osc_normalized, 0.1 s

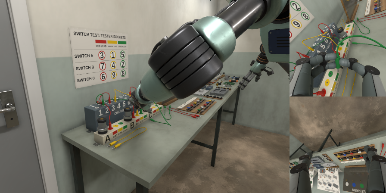R 428 -292 223, 42 -15 -89, -6 98 -19, 126, tips 0 -75 146, 12 74 147, -12 74 147. L 494 401 152, 84 -28 -46, -52 -66 -55, 4, tips 0 11 129, 12 -10 130, -12 -10 130. Base. Camera -226 696 420, 88 -39 -28, -40 -91 1

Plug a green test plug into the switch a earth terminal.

[0.000, 0.000, 0.000, 0.000, 0.000, 0.000, -1.00, 0.000, 0.000, 0.000, 0.000, 0.000, 0.000, 0.000, 0.000, 0.000, -0.032, 0.054, 0.022, -0.121, -0.074, 0.133, 1.00, 0.000, 0.000, 0.000, 0.000, 0.000, 0.000, 0.000, 0.000, 0.000, 0.000, 0.000, 0.000]
